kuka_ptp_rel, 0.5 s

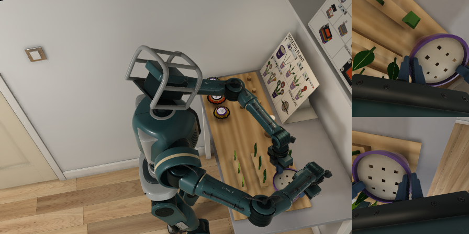R joints 84 41 -100 75 96 -75 10, 539 -249 132, -5 11 -99, 37 -92 -12, 7. L joints 82 -7 -98 60 86 -73 90, 489 -120 131, 4 -11 -99, 36 -92 12, 7. Torso joints 464. Base. Camera 49 -960 1609, 2 65 -76, 98 -15 -10

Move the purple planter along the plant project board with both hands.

R: PTP_REL {A1 7.16, A2 2.06, A3 1.82, A4 3.65, A5 2.94, A6 -7.40, A7 1.94}
R: GRIP(0.3)
L: PTP_REL {A1 6.60, A2 1.60, A3 4.62, A4 4.21, A5 3.54, A6 -6.47, A7 1.86}
L: GRIP(0.2)
